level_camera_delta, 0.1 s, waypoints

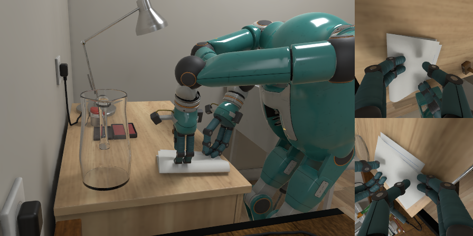R 107 349 791, -42 81 -40, 58 58 57, 13, tips 0 -16 146, 12 15 147, -12 14 146. L 21 329 725, -6 95 31, -20 -31 93, 34, tips 0 26 145, 12 -25 146, -12 -25 146. Camera 372, 1 31 95, 100 -5 0

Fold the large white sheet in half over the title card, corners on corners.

R499500500500498500502t500500499i500501500m500503501 L495500490507502502496t500497500i500500500m500502500
